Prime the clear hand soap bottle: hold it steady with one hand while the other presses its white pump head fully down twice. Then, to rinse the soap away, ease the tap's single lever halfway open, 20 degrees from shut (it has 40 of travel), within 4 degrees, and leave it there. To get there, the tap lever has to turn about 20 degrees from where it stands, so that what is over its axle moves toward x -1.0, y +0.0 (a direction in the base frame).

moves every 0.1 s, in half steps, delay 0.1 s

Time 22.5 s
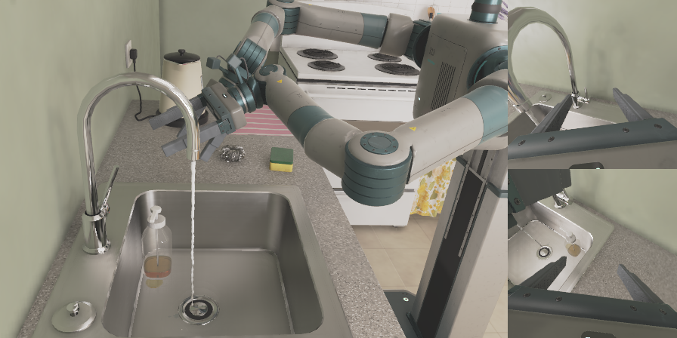C527 R466618506451582470448500586126e524548606 L454593463414537466459487590099e554577413

done
